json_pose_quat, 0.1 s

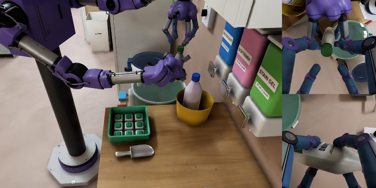R 762 71 1052, 17 94 -30, 73 8 68, 65, tips 0 -40 177, 30 -4 175, -3 45 177, -43 3 177. L 760 60 1197, 0 0 -100, -84 -54 0, 70, tips 0 45 179, 45 0 179, 0 -45 179, -45 0 179. Camera 858 -929 1622, -23 75 -62, 96 28 -1
{"right": {"position": [0.762, 0.071, 1.052], "rotation": [0.178, -0.372, -0.714, -0.566], "gripper": 0.065, "thumb": [0.000, -0.040, 0.177], "index": [0.030, -0.004, 0.175], "middle": [-0.003, 0.045, 0.177], "ring": [-0.043, 0.003, 0.177]}, "left": {"position": [0.760, 0.060, 1.197], "rotation": [0.001, 0.878, -0.480, 0.002], "gripper": 0.070, "thumb": [0.000, 0.045, 0.179], "index": [0.045, 0.000, 0.179], "middle": [0.000, -0.045, 0.179], "ring": [-0.045, 0.000, 0.179]}}

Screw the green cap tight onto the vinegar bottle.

{"right": {"position": [0.762, 0.071, 1.053], "gripper": 0.050, "thumb": [-0.003, -0.017, 0.166], "index": [0.009, 0.017, 0.163], "middle": [0.015, 0.008, 0.157], "ring": [-0.009, -0.018, 0.158]}}
